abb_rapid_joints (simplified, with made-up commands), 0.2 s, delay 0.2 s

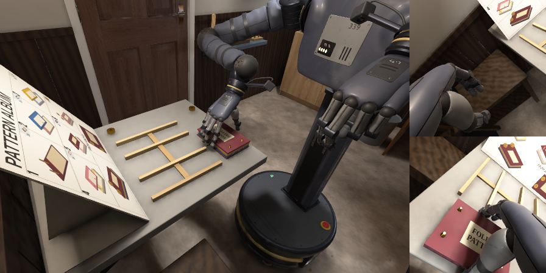R joints 60 41 -84 125 30 -77 77, 447 -67 25, -3 9 -100, 98 19 -2, 96, tips 15 -18 120, 21 108 123, 4 111 123, -12 111 119, -28 110 99. L joints 82 66 -62 134 68 -91 63, 450 236 234, 0 0 -100, -100 0 0, 34, tips 15 -23 125, 24 -71 126, 6 -71 126, -10 -40 66, -21 -39 60. Torso joints 689. Base. Camera 800 366 451, -42 -67 -61, -86 51 4
T_ROB_R: MoveAbsJ [60.2,40.7,-84.2,125.4,30.2,-76.8,77.4], v10, fine, tool0;
T_ROB_R: g_MoveTo 96.0;
T_ROB_R: Set_thumb [15.0,-17.5,120.1];
T_ROB_R: Set_index [20.8,108.0,123.3];
T_ROB_R: Set_middle [4.4,110.8,122.8];
T_ROB_R: Set_ring [-12.4,111.4,118.8];
T_ROB_R: Set_little [-28.1,109.6,98.7];
T_ROB_L: MoveAbsJ [81.7,66.0,-62.3,133.8,67.7,-91.2,63.2], v10, fine, tool0;
T_ROB_L: g_MoveTo 33.6;
T_ROB_L: Set_thumb [15.2,-22.6,124.5];
T_ROB_L: Set_index [23.6,-71.1,125.7];
T_ROB_L: Set_middle [6.1,-71.3,125.6];
T_ROB_L: Set_ring [-9.9,-40.2,66.1];
T_ROB_L: Set_little [-21.5,-39.2,60.1];
Set_torso [688.6];
Set_base [0.0,0.0,0.0];

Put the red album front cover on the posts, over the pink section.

T_ROB_R: MoveAbsJ [60.9,40.6,-83.5,126.0,31.4,-77.7,77.2], v40, fine, tool0;
T_ROB_R: Set_thumb [15.8,-18.6,120.5];
T_ROB_R: Set_index [21.3,113.5,118.7];
T_ROB_R: Set_middle [4.4,110.9,122.7];
T_ROB_R: Set_ring [-12.2,111.3,118.8];
T_ROB_R: Set_little [-28.1,109.9,98.2];
T_ROB_L: g_MoveTo 33.7;
T_ROB_L: Set_thumb [15.3,-22.2,125.0];
T_ROB_L: Set_index [23.8,-70.8,125.9];
T_ROB_L: Set_middle [6.0,-71.5,125.6];
T_ROB_L: Set_ring [-9.9,-40.4,66.5];
T_ROB_L: Set_little [-21.2,-39.2,60.2];
Set_base [-0.1,0.0,0.0];
